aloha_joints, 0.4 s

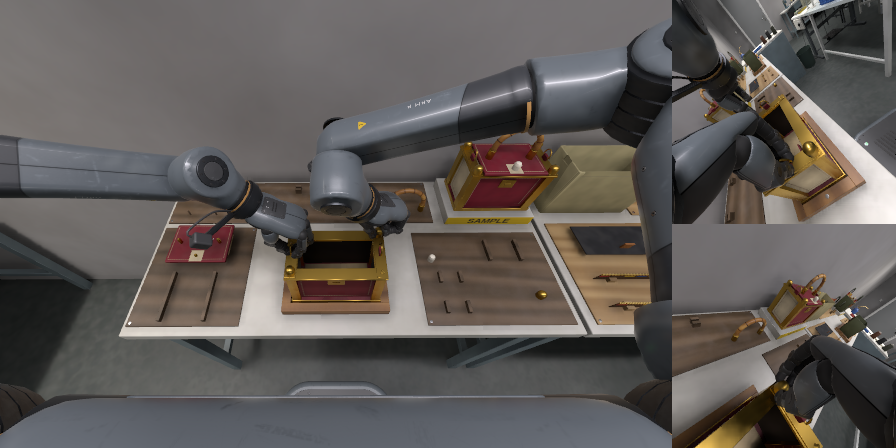R joints 96 43 -98 108 -104 97 -32, 442 -87 928, -1 1 -100, 43 -90 -1, 10, tips 13 35 122, 25 60 124, 6 61 125, -13 40 63. L joints 90 79 -114 120 -49 29 112, 393 87 927, 0 0 -100, 0 100 0, 0, tips 16 -37 123, 24 -52 124, 6 -53 124, -14 -43 56. Torso joints 661. Base. Head 0 55. Camera 121 0 1405, 57 0 -82, 0 -100 0
[1.573, 1.372, -1.992, 2.092, -0.858, 0.513, 1.962, 0.00, 0.016, -0.037, 0.123, 0.024, -0.052, 0.124, 0.006, -0.053, 0.124, -0.014, -0.043, 0.056, 1.672, 0.755, -1.717, 1.884, -1.813, 1.689, -0.559, 0.10, 0.013, 0.035, 0.122, 0.025, 0.060, 0.124, 0.006, 0.061, 0.125, -0.013, 0.040, 0.063, 0.661, 0.000, 0.000, 0.000, -0.001, 0.960]

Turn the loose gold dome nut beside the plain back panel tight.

[1.566, 1.366, -1.994, 2.085, -0.857, 0.509, 1.960, 0.00, 0.024, -0.074, 0.103, 0.022, -0.031, 0.112, 0.006, -0.035, 0.114, -0.013, -0.043, 0.056, 1.651, 0.690, -1.716, 1.720, -1.640, 1.775, -0.325, 0.00, 0.022, 0.059, 0.112, 0.024, 0.049, 0.120, 0.006, 0.046, 0.118, -0.013, 0.040, 0.059, 0.660, 0.000, 0.000, 0.000, 0.001, 0.960]
